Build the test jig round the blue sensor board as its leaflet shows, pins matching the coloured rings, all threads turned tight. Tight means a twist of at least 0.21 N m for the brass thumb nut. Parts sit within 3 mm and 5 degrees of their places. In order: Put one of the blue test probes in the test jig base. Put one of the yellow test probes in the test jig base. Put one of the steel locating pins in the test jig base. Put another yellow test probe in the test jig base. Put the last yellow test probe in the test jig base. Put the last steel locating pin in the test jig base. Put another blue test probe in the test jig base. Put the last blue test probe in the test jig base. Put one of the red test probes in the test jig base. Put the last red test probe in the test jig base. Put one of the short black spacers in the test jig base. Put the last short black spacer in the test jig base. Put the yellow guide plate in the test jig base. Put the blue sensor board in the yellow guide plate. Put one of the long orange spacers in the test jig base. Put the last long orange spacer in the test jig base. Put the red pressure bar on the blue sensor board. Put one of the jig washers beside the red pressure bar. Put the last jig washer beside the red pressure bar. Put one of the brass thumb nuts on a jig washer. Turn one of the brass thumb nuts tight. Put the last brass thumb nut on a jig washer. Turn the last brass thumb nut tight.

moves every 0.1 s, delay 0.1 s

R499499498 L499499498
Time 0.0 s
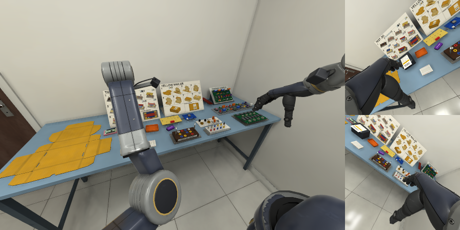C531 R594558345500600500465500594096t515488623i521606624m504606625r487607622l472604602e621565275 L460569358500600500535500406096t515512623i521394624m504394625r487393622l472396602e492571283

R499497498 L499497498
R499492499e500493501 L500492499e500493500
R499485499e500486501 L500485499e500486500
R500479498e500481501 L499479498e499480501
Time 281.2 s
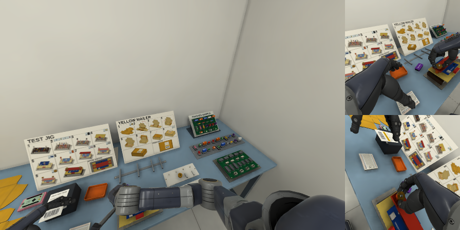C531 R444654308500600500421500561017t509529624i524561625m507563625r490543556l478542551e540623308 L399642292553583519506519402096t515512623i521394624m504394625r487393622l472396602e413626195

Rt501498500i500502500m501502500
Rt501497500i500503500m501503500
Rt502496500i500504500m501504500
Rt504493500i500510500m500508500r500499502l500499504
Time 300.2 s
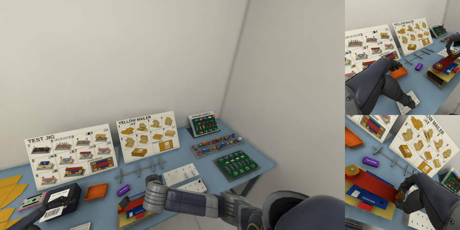C531 R478653321501600499461501592025t517526625i524565626m507566625r490543556l478542551e560630298 L399642292553583519506519402096t515512623i521394624m504394625r487393622l472396602e414626195

R501500499500446501500t499497500r500499504l500499503
R501500498500447500500t498499500r500498507l501497504
R501500498499449500500r500499506l501499505
R501499500499452501500m499500500
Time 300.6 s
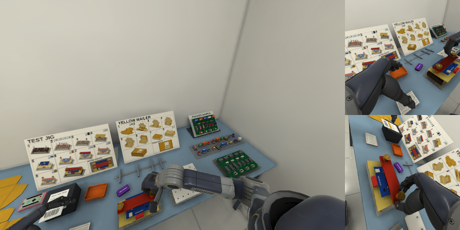C531 R478653321502600501406502535032t516523625i524570626m507571625r490541561l479539555e578617306 L399642292553583519506519402096t515512623i521394624m504394625r487393622l472396602e413626195

R501499500499453501500r500500502l500500503
R501499500500453501500r500500502
R500498500500453501500l500500502
R499499499499450500500r500500502
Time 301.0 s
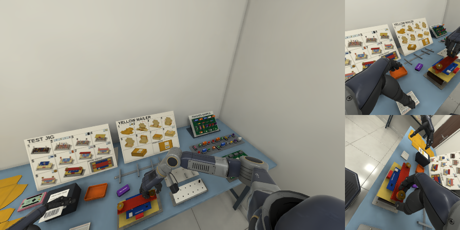C531 R478653321501600501406501465032t515523625i524570626m506571625r490540565l479539558e578603317 L399642292553583519506519402096t515512623i521394624m504394625r487393622l472396602e413626195

R500499499499447500500
R500499499500446501500
R500499499500446501500e450484517
R500499499500446500500
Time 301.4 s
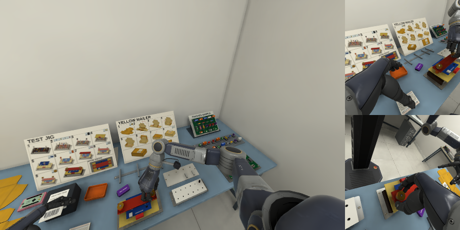C531 R478653321500600500460500408032t515523625i524570626m506571625r490540566l479539559e561598326 L399642292553583519506519402096t515512623i521394624m504394625r487393622l472396602e413626195

R501500499500446500500e448481509
R501500499500446500500
R501499499501449500500e457484500
R501499499501467500500
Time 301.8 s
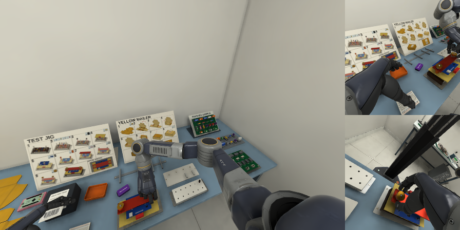C531 R478652321499600500541500409032t515523625i524570626m506571625r490540566l479539559e539590330 L399642292553583519506519402096t515512623i521394624m504394625r487393622l472396602e413626195

R502500500500488500500
hold
Rt500504500i500496500m500497500
Rt500506500i500494500m500495500
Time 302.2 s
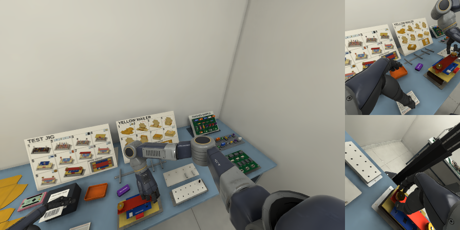C531 R478653321500600500558500419032t515523625i524570626m506570625r490540566l479539559e533588330 L399642292553583519506519402096t515512623i521394624m504394625r487393622l472396602e413626195

Rt500506500i500494500m500495500
Rt500505500i500494500m500495500
Rt500500499i500494500m500495500
R501499499t500504499i499498499m500498499
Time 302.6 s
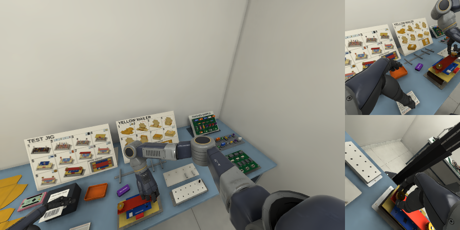C531 R478653321500600500558500418022t515528625i524564626m506565626r490540566l479539559e533588330 L399642292553583519506519402096t515512623i521394624m504394625r487393622l472396602e414626195

Rt501511497i499496498m500497498r500500498l500500498
Rt501517495i498494497m500495497r500500497
R501499499500503500500t501517495i499493498m500493497l501500497
R501499499500521500500i499492497r500500497
R501499498500542500500i499492498r500500497l501501498e532511501
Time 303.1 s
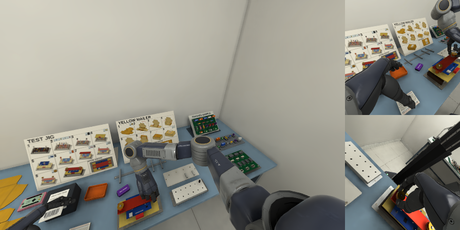C531 R478653321500600500556500417019t515530624i524563625m506565625r490540564l479539557e533588329 L399642292553583519506519402096t515512623i521394624m504394625r487393622l472396602e413626195

R502499498500551501500m500492497l500500498
R501499499500553501500r499500497l500500498e549516495
R501499499500554500500
R501499499500554500500r500501497l500501498e551516486
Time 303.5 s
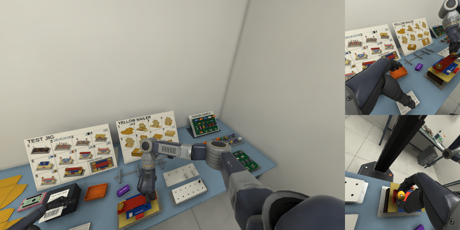C531 R478653321500600501488501401019t515530624i524563625m506565625r490540560l479540555e551594329 L399642292553583519506519402096t515512623i521394624m504394625r487393622l472396602e413626195

R501499499500554500500
R501499499500554500500e545512480
R501499499500552500500r500501498l500501498e537513478
R501500499500550500500e527522473
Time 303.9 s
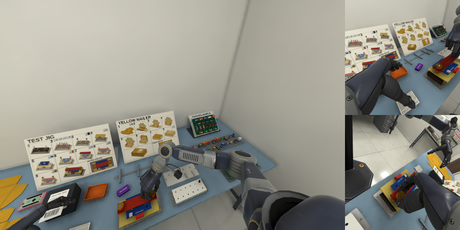C531 R478653321501600501419501442019t515530624i524563625m507565625r490541558l479541553e572601322 L399642292553583519506519402096t515512623i521394624m504394625r487393622l472396602e413626195

R501500500500549500500
R501499500500548500500t503515496r499501499
R501499499500548500500e496532474
R500499500500551500500
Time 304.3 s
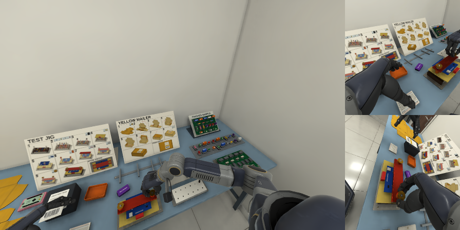C531 R478653321501600500401501512019t514530624i524563625m507565625r490542556l478542551e581610311 L399642292553583519506519402096t515512623i521394624m504394625r487393622l472396602e413626195

R500499500500554500500
R501499500501555500500
R501499500501555499500e451524486
R501499500500554499500
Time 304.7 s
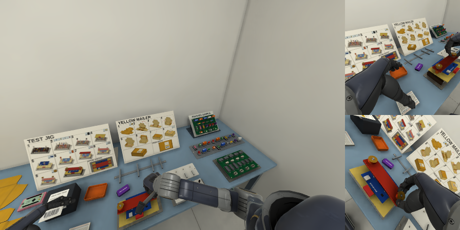C531 R478653321499600499440500580019t515529624i524563625m507565625r490542556l478542551e569627298 L399642292553583519506519402096t515512623i521394624m504394625r487393622l472396602e413626195

R501499500500544499500
R502499499501523499500
hold
hold
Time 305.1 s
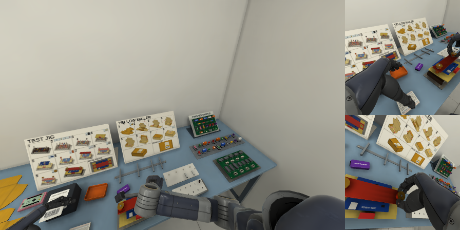C531 R478653321499600500496500600019t515529624i524562625m507565625r490542556l478542551e553632296 L399642292553583519506519402096t515512623i521394624m504394625r487393622l472396602e414626195

hold
hold
Rt502509498i499496499m500496499
R501499500500496499500t500501500i500499500m500499500
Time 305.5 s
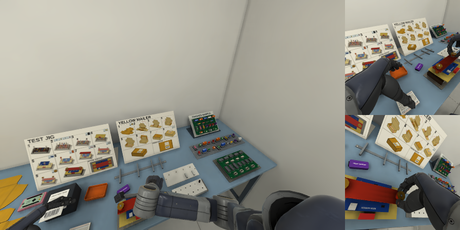C531 R478653321500600500496500600019t515529624i524563625m507565625r490542556l478542551e552632296 L399642292553583519506519402096t515512623i521394624m504394625r487393622l472396602e413626195

R501499500500477499500t500499500i500501500m500501500e521497503
R501499500499457500500t500498500i500503500m500503500e542492503
R502500499499448500500t499497500i500504500m500504500e550485506
R502500499500446500500t499496500i500507500m500505500r500499502l500499501
